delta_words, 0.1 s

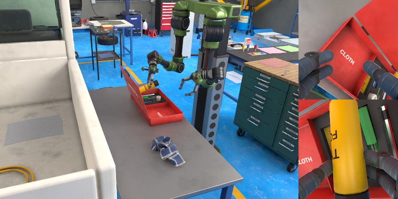R 22 746 1778, -13 93 -34, -12 33 94, 37, tips 0 -27 144, 12 28 146, -12 27 146. L 239 661 1496, -68 72 -13, -67 -54 51, 41, tips 0 30 145, 12 -29 147, -12 -29 146. Base. Camera 1703, 1 44 90, 100 -2 0

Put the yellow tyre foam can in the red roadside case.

R right 31 down 34 near 53 ccw 5 tipleft 10 close 15t500526490i500478493m500478493 L open 1t500500500i500500500m500499500 B500500500
